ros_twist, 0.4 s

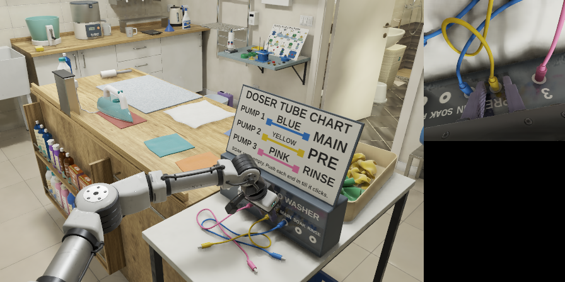R 856 388 62, 45 17 -87, -36 93 0, 30. Camera 411 -353 736, 30 84 -45, 94 -34 0

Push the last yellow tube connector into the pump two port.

twist: {linear: {x: -0.082, y: -0.020, z: 0.091}, angular: {x: 0.01, y: -0.02, z: 0.34}}
gripper: {position: 0.030}
